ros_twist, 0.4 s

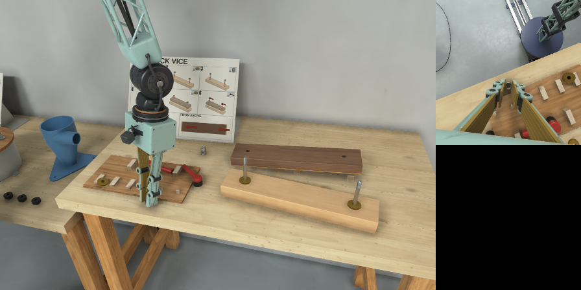R 566 303 855, -10 -18 -98, -87 50 0, 19. Camera 975 -330 1490, -25 80 -55, 96 27 -4

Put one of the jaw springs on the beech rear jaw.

twist: {linear: {x: 0.022, y: 0.004, z: 0.050}, angular: {x: 0.00, y: 0.00, z: 0.00}}
gripper: {position: 0.011}
